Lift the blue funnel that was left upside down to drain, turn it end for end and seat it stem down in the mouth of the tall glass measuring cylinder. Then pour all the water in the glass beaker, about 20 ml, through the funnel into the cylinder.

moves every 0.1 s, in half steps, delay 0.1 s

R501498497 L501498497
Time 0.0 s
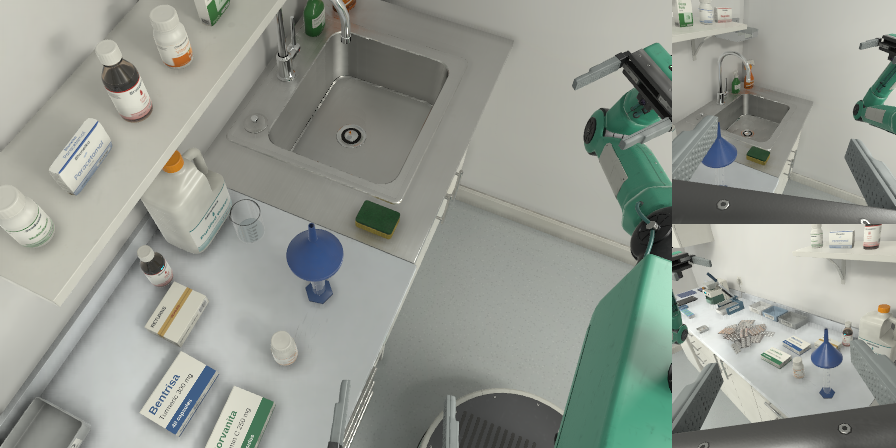C561 R595670389409518462461495592110e643748439 L514671289515517597599503485110e493746199

R489506497500498500500
R467520496498492501500
R440536497497488503500
R420546499497484503500
R411552500496484501500
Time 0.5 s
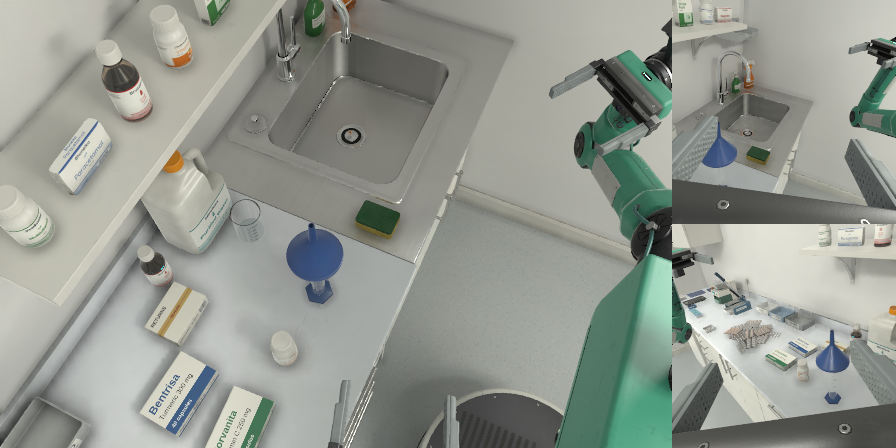C561 R583677389412516454453496588110e637758434 L514671289515517597599503485110e493746199

R410552500496484501500
R410552500497486503500
R408552503497486503500
R406554504496486501500
R406554504496486501495e457540459
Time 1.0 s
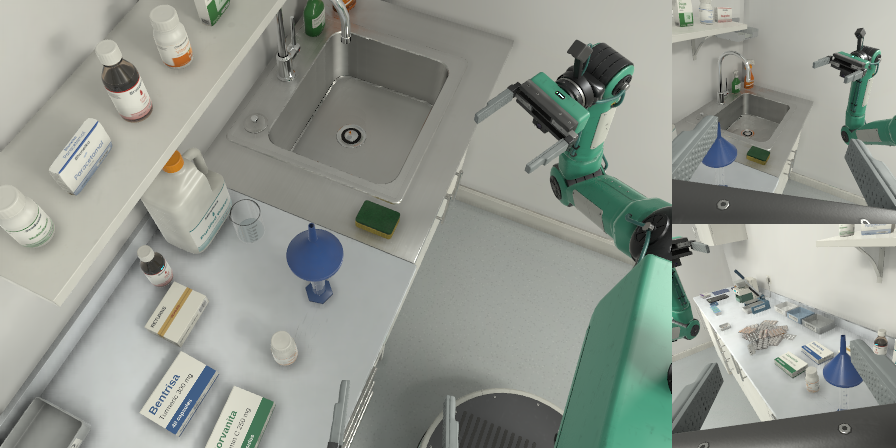C561 R558691390420513442441498581110e628773423 L514671288515517597599503485110e493745199

R406552504497486503500e453536461
R406552504497486503495e454528463
R406552504498486501500e453522467
R408552503498486501493
R408552503496486501500
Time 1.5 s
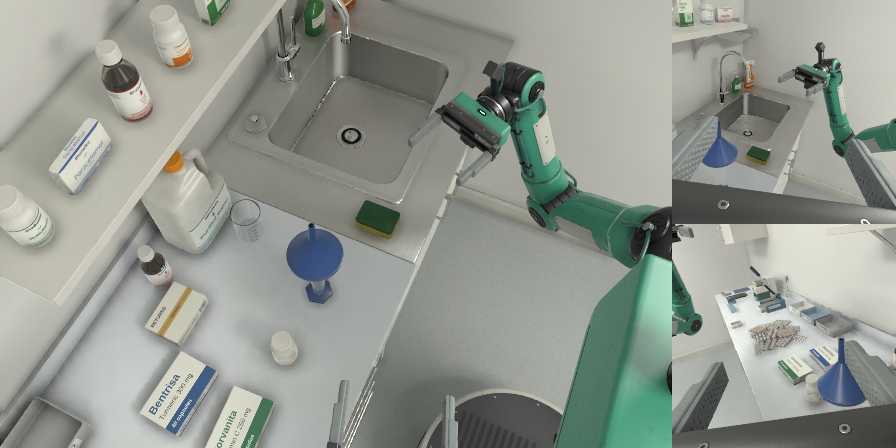C561 R533705391429510431430499572093e615780413 L514671288515517597599503485110e493745198

R410552502497486503492
R410554502497484503500
R410556500496484501491e440502471
R411554498496482501500e436498473
R412556495497482503492e435492475 L504500499
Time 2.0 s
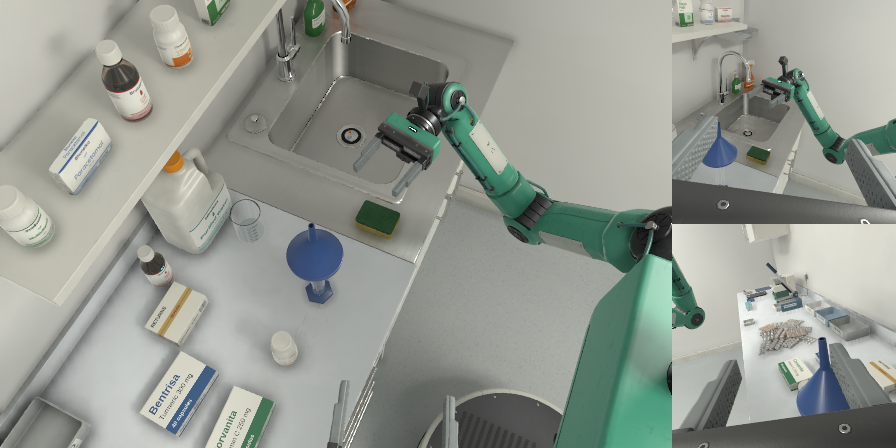C561 R508719392440505420420500560076e601782406 L514671288515517597599503485110e493745198

R418556493495480504500
R424556487494478502500
R440550484496480501500
R462540481497486503500
R482524485
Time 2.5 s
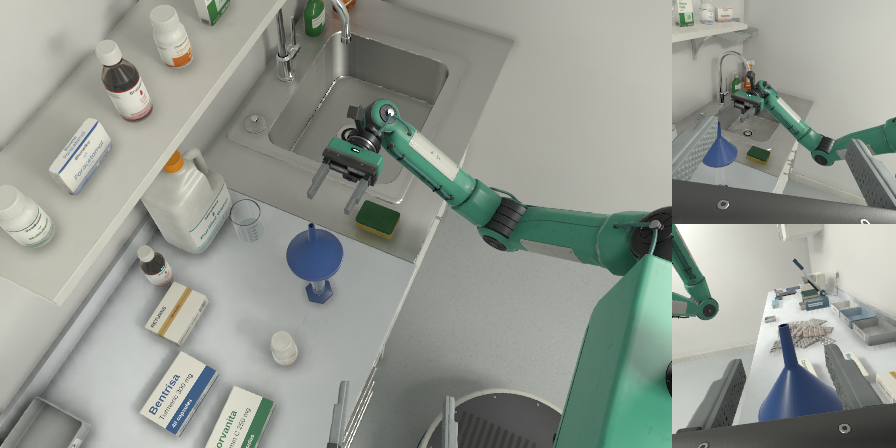C561 R490733389456500410410500544068e587779401 L513671288515517597599503485110e493746198

R496508493500498500497
hold
hold
hold
hold
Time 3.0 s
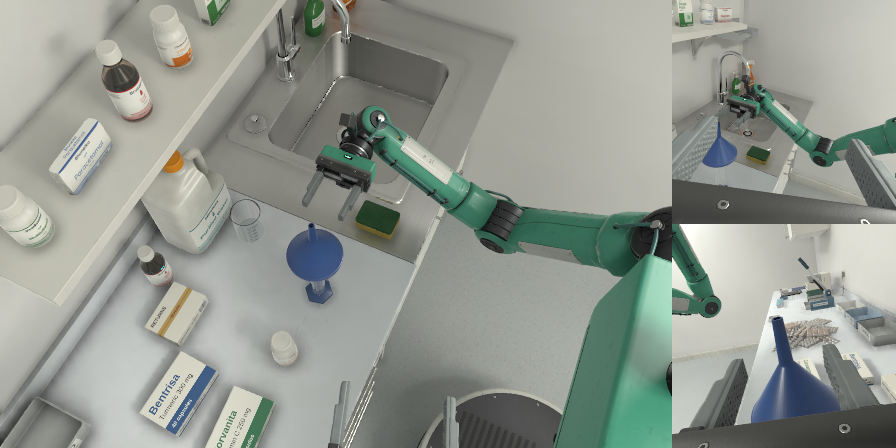C561 R489734388456500410410500544065e586779400 L514671288515517597599503485110e493746198

hold
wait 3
R506496500
hold
hold
hold
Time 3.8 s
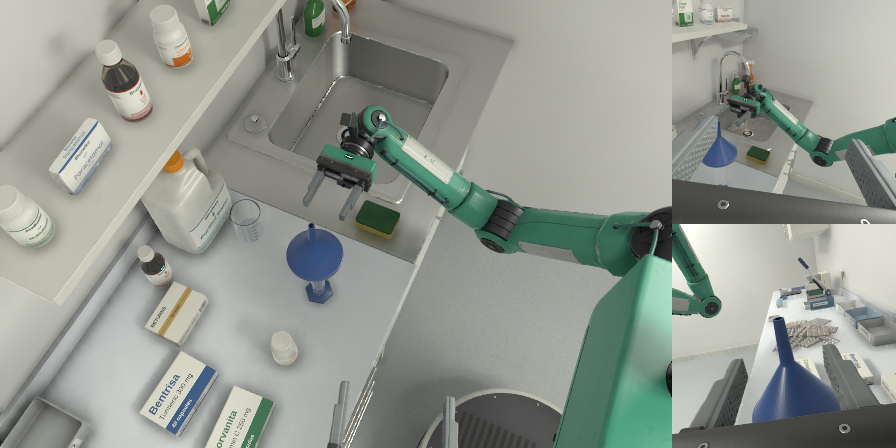C561 R489734388456500410410500544065e587779401 L514671288515517597599503485110e493746198

R496504487
R490510470500500500493
R482514453
R480514446e485512467
R480512446500500500494e482510466
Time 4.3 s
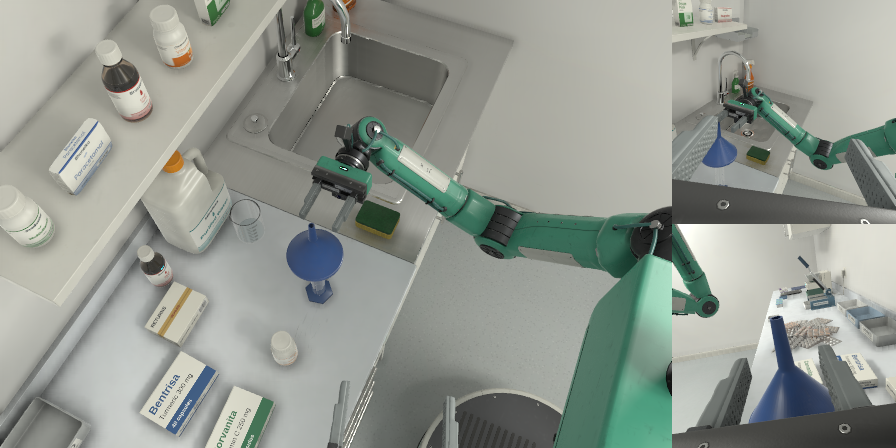C561 R485737379456500410410500544058e585781396 L514671288515517597599503485110e493746198

R482510451
R486504465500500500494
R492502475
R496498487501500502494
hold
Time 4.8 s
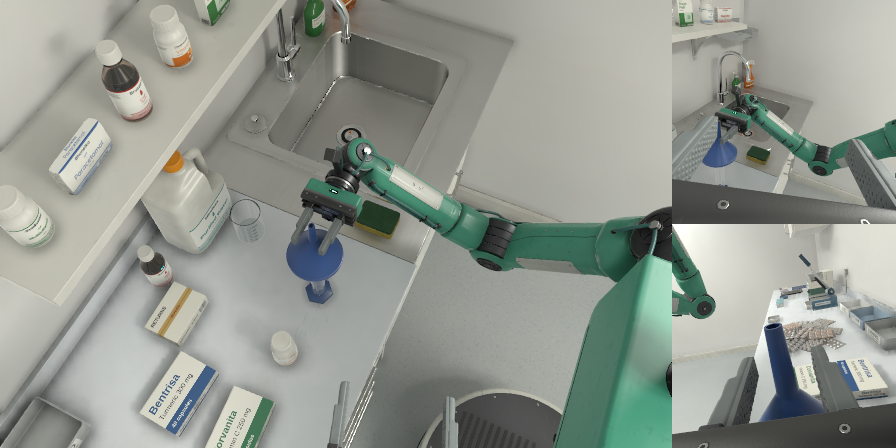C561 R481739371456500410410500544040e583782391 L514671288515517597599503485110e493746198

R503498501500500500494
hold
R504498501500500500494
hold
R503498501500500500494
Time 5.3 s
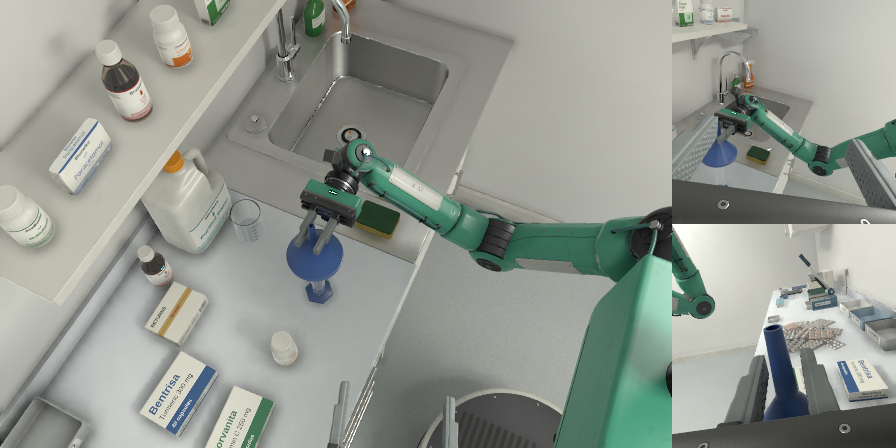C561 R481739370456500410410500544028e583782391 L514671288515517597599503485110e493746198

hold
R503498501500500500494
hold
R504498501500500500494
hold
R504498501500500500494
hold
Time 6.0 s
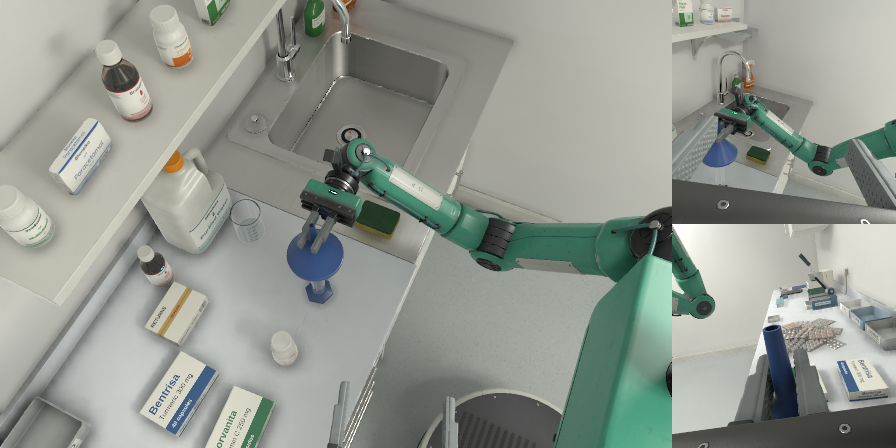C561 R481738371457500410410500543017e583782391 L514671288515517597599503485110e493746198

hold
R502480499
R503456501
R503432501499502503500
R503420501498502501500e470474510
R503418501491500486500
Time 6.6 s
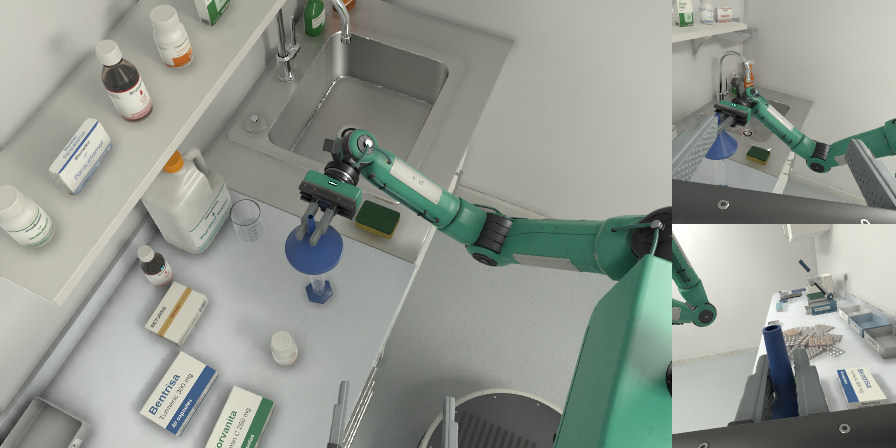C561 R481726371456500410410500544017e579778394 L514671288515517597599503485110e493746198

R502424499483500468500
R503448501472500442500
R504476501462500424500
R504494501457502415500e501494510
R503498501458502411500
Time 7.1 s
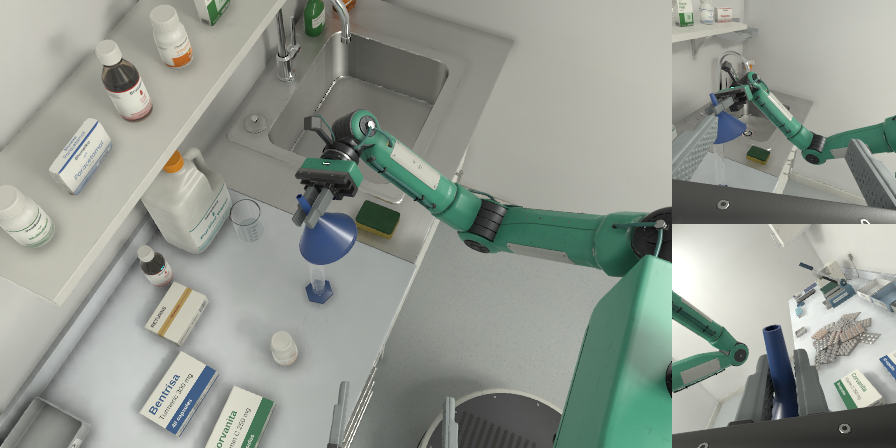C561 R481716371456499410426557536017e576773398 L514671288515517597599503485110e493746198

R503498501458500411500
R503498501458500413500e504494513
R503502501458500413500
R504504501458500411500
R504508501458500413500e510498511
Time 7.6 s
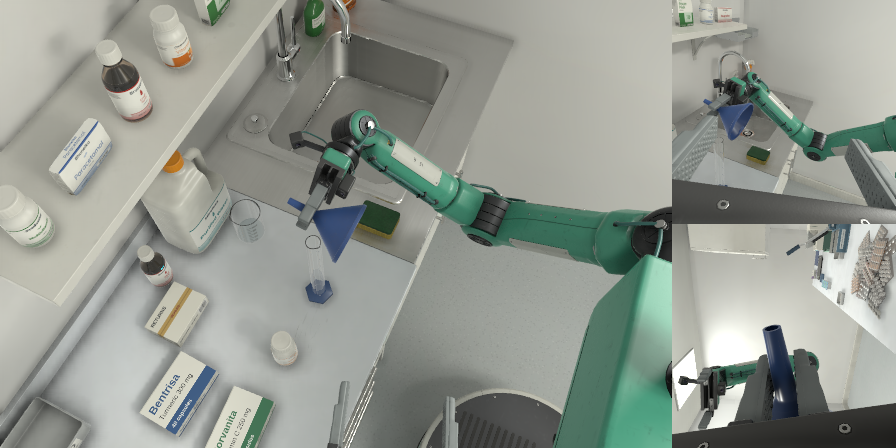C561 R481716371456500410495600502017e579772403 L514671288515517597599503485110e493746198

R504512501458502413500e511500509
R503518501458502411500e514500510
R503522501458500411500
R504526501457500413500
R504530501458500413500
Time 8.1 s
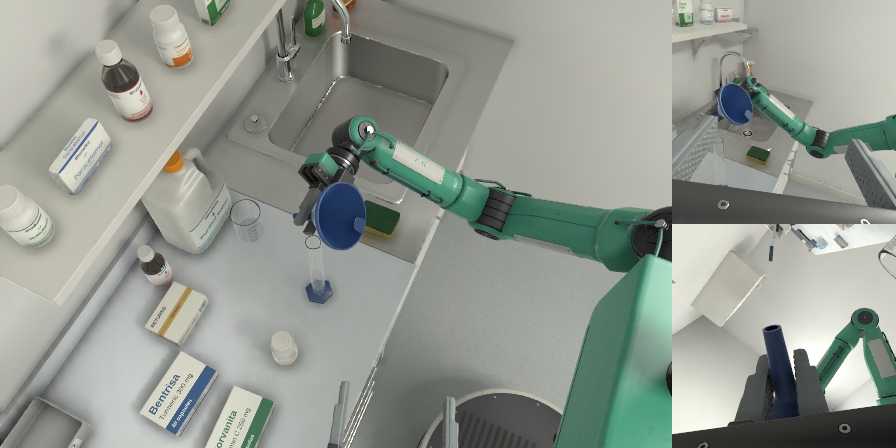C561 R481721371456500410567567467017e583772406 L514671288515517597599503485110e493746198

R504534499459500415500e516504510
R502534499464500421500e515506508
R502532499472500440500e512506504
R504526501480500458500
R504514501489500478500
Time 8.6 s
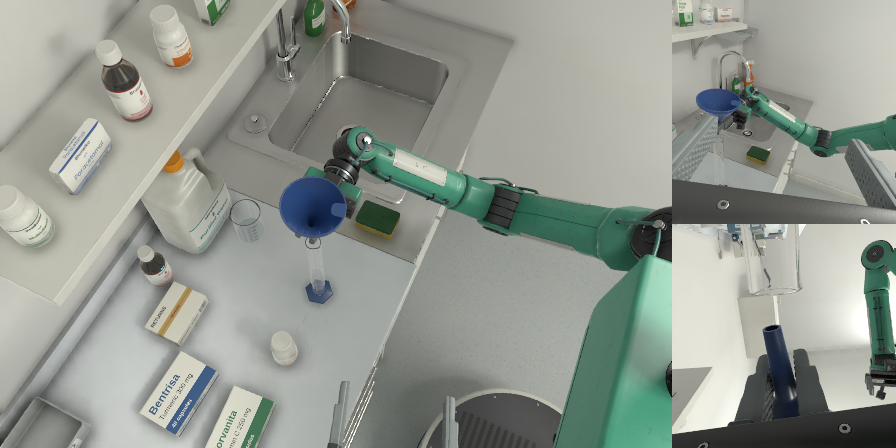C561 R481730371456500410590504456017e588773408 L514671288515517597599503485110e493746198

hold
hold
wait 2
R502504499502500499500
R501514497
R501522497
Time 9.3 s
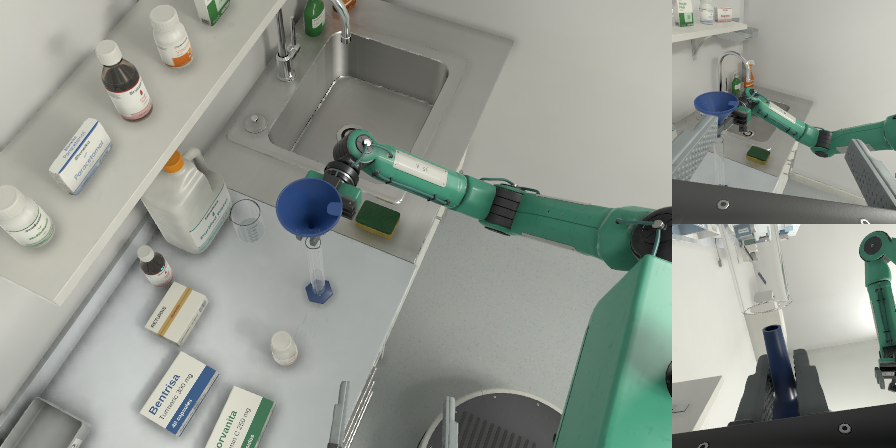C561 R481732371456500410590500456017e588774408 L514671288515517597599503485110e493746198

R502528499
R502528499
R504528499
R504522499
R503514501500500500510
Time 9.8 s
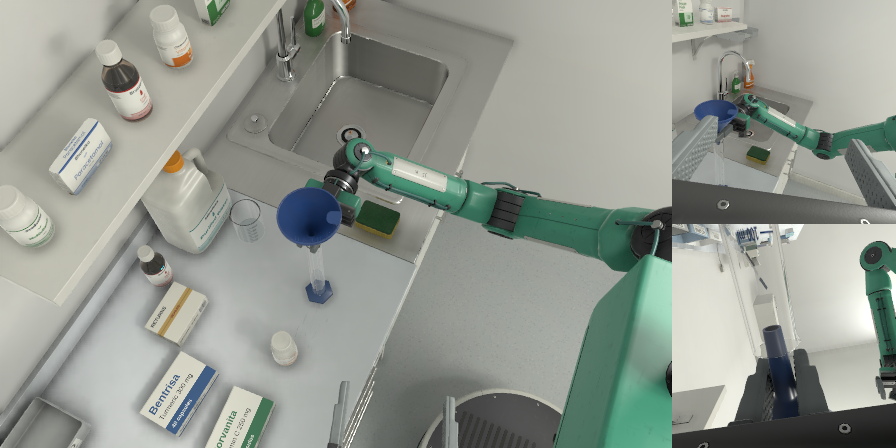C561 R481739370456500410590500456017e590776407 L514671288515517597599503485110e493746198

R503506501500500500507
hold
hold
R504498501500500500509
hold
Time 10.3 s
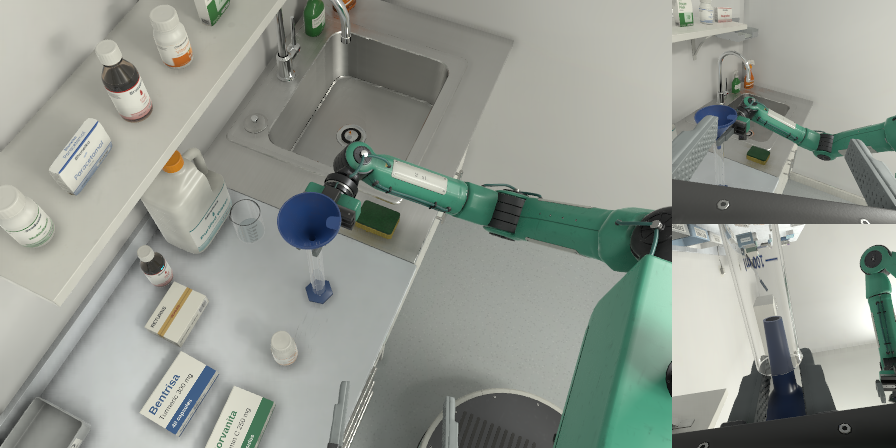C561 R481741370456500410590500456024e590776407 L514671288515517597599503485110e493746198

R502498499
hold
R502498499500500500510
hold
R504498501500500500510
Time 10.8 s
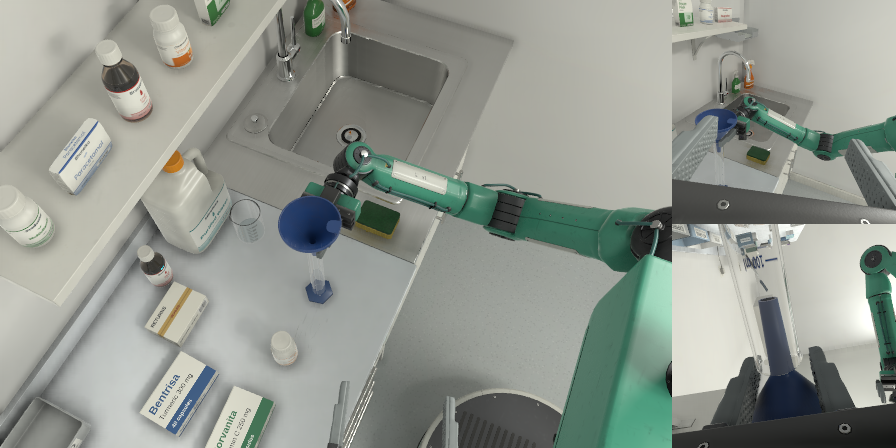C561 R481741370456500410590500456044e590776407 L514671288515517597599503485110e493746198

hold
R503498501500500500514
hold
hold
hold
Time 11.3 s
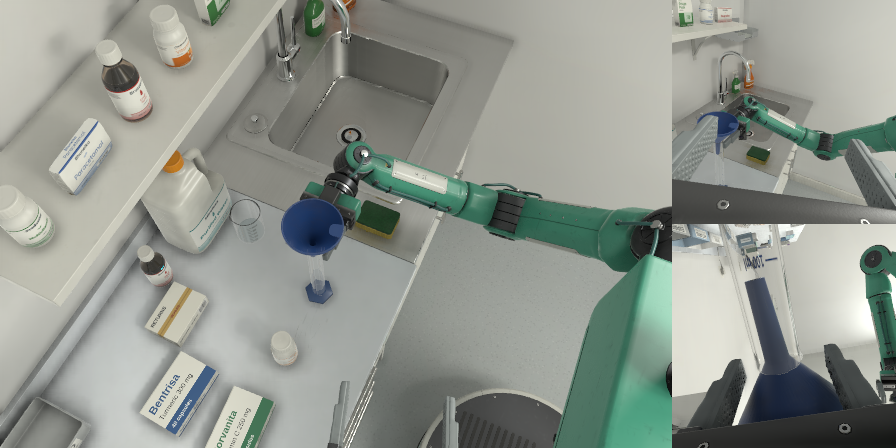C561 R481741371456500410590500456068e590776407 L514671288515517597599503485110e493746198

hold
R513498519500500500532
R521496539e512498511
R529498556e518496515
R530500560501502504500e521496518
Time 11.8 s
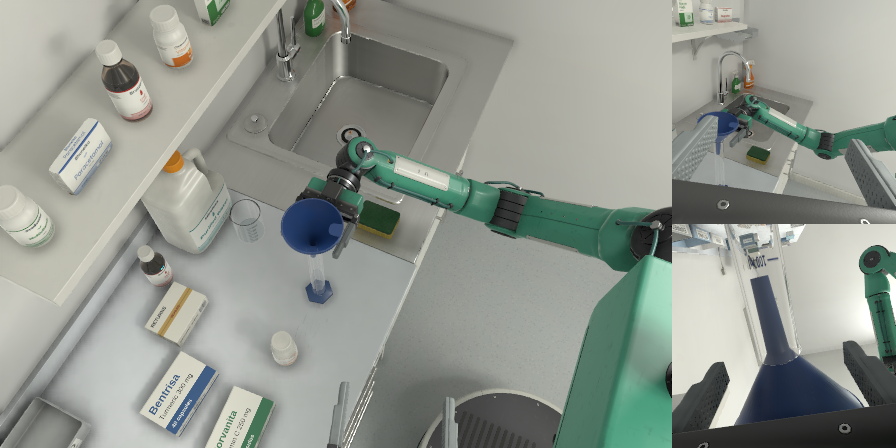C561 R483741376456500410590500456100e593776409 L514671288515517597599503485110e493746198

R521510565515510520500e525498517
R509520565532516540500
R495528554547522554500
R483534539558524561500
R476534529566524560500
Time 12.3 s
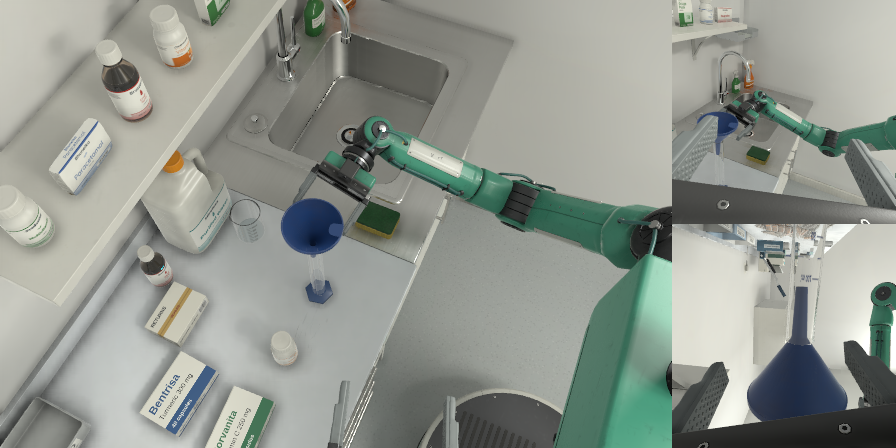C561 R485746391443508418578539450100e600777412 L514671288515517597599503485110e493746198

R473532526571522556500e514512491
R472530524575520553500e510510492
R470528525580518550500e509506497
R470530525581514543500e508500504
R472528524584512538500e504496507
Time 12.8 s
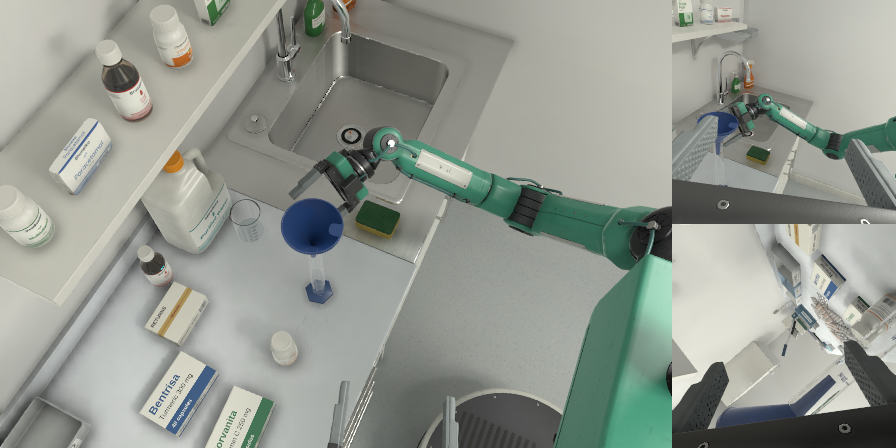C561 R477754398422523442537592487100e604779411 L514671288515517597599503485110e493746198

R472526524588508532500e502490512
R470526525590506525500
R469528527590502519500
R469530527592500512500
R468530530592496505500
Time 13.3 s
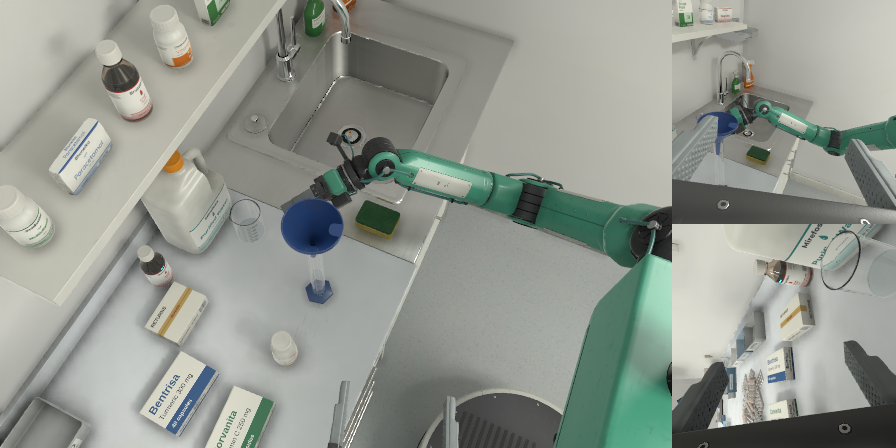C561 R469763405412539473517578560100e603775415 L514671288515517597599503485110e493746198

R468534530592494499500
R466538532588492492500
R466540530580490486500
R470536525559490487500
R478532516537494490500
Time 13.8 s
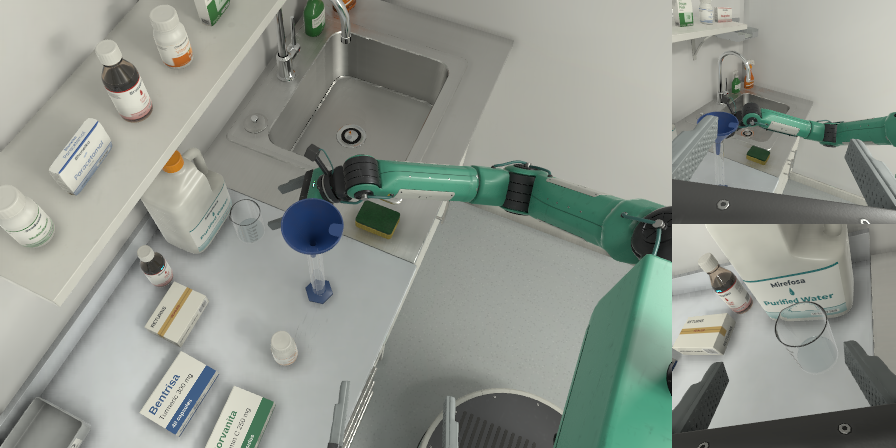C561 R459773413416554504512511599100e595767419 L514671288515517597599503485110e493746198

R488518508515498495500
R499504503504500499500
hold
hold
R492512501
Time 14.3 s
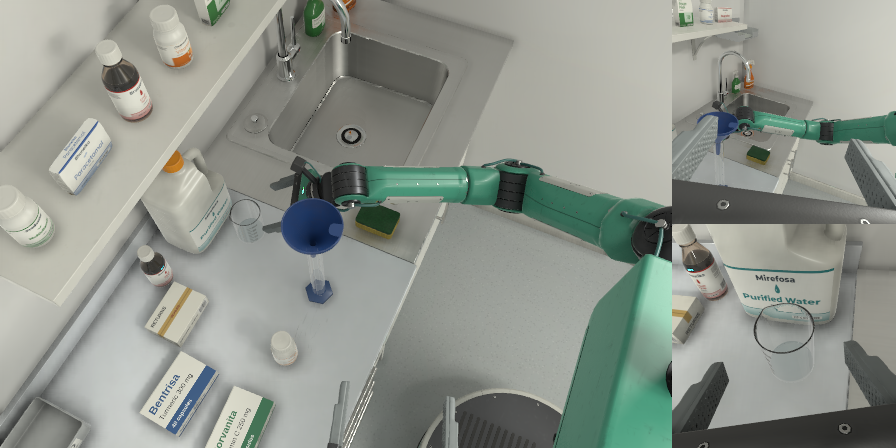C561 R456776415417556509511500599100e593766418 L514671288515517597599503485110e493746198

R480526502
R467540502
R461548504
R459552503500498500500
R458552506500498500497
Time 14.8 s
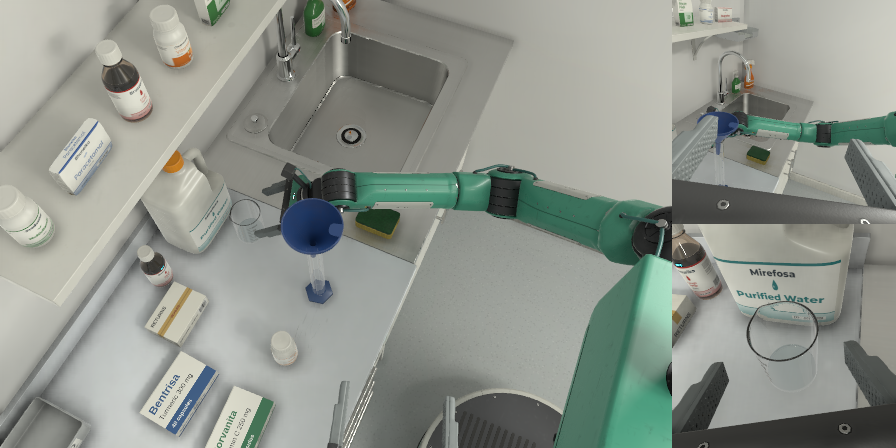C561 R448786416418556509511500599100e586767413 L514671288515517597599503485110e493746198

R460544505500500500500
R465536503500502500493
R473526502
R482516502500500500494
R490504501
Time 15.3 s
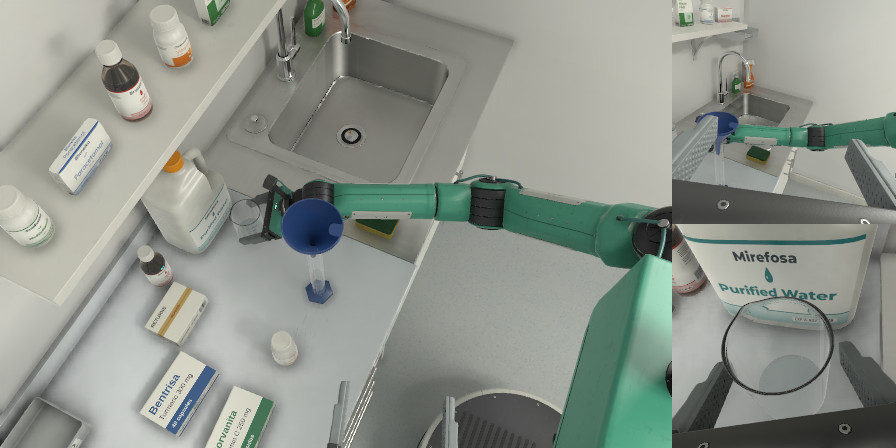C561 R438796417418556508511500599086e577766407 L514671288515517597599503485110e493745198

R499500503
hold
R504498501501500502493
hold
R504498499500500500493
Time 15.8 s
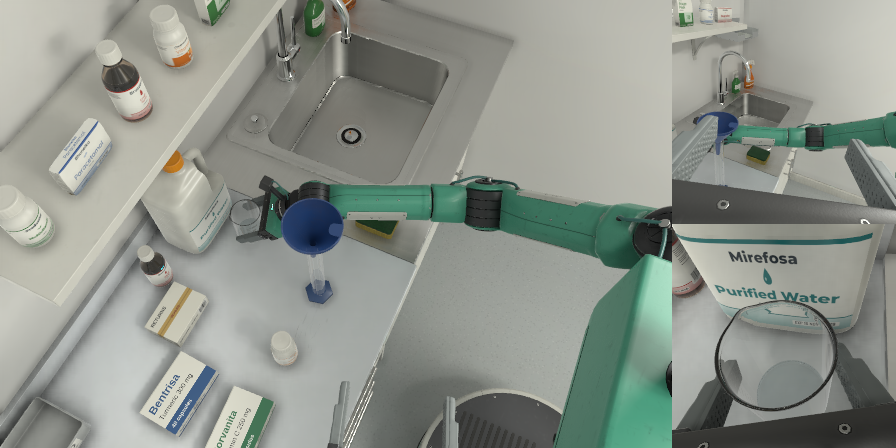C561 R437797417417556508510500599079e577766407 L514671288515517597599503485110e493745198

hold
R502498499500500500493
hold
hold
hold
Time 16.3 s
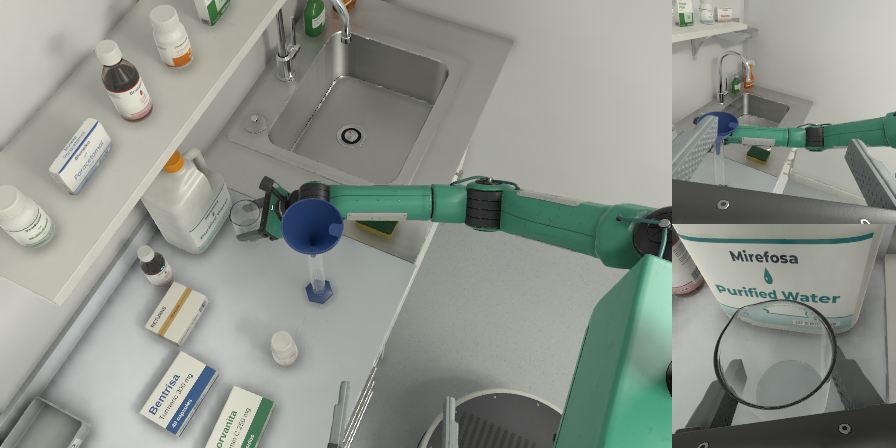C561 R437797417417556508510500599069e576766407 L514671288515517597599503485110e493746198

R504476501500500500493
R508452499
R517424494500498500500
R530410488500494500500
R543402484503484495500
